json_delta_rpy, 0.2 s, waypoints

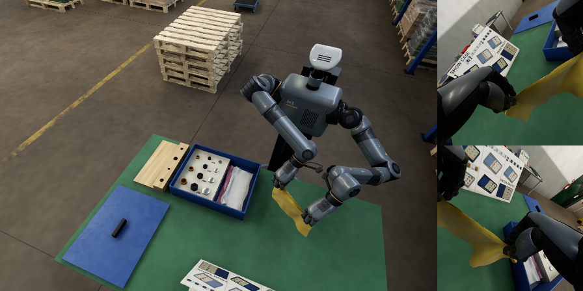R 492 66 1036, 0 -1 -100, 88 -47 1, 0, tips 16 33 124, 24 48 124, 6 48 124, -13 47 121. L 575 219 1036, 0 0 -100, -88 47 0, 0, tips 17 -41 123, 24 -57 124, 6 -53 125, -13 -49 121. Base. Camera 1148 78 1985, -58 -31 -76, -50 86 3

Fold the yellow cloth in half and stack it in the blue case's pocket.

{"right": {"position": {"x": 6.4, "y": -14.7, "z": 7.8}, "rotation": {"roll": 0.0, "pitch": 0.0, "yaw": -4.0}, "thumb": {"thumb_x": 1.6, "thumb_y": 9.9, "thumb_z": -2.8}, "index": {"index_x": 0.0, "index_y": -5.1, "index_z": -2.0}, "middle": {"middle_x": 0.0, "middle_y": -0.9, "middle_z": -0.7}, "ring": {"ring_x": -0.5, "ring_y": -0.1, "ring_z": 0.0}}, "left": {"position": {"x": 15.9, "y": -20.8, "z": 7.8}, "rotation": {"roll": 0.3, "pitch": -0.4, "yaw": -4.0}, "thumb": {"thumb_x": 0.0, "thumb_y": -8.0, "thumb_z": -2.8}, "index": {"index_x": 0.0, "index_y": 2.2, "index_z": -0.5}, "middle": {"middle_x": 0.0, "middle_y": 4.1, "middle_z": -1.8}, "ring": {"ring_x": -0.1, "ring_y": 0.1, "ring_z": 0.0}}}
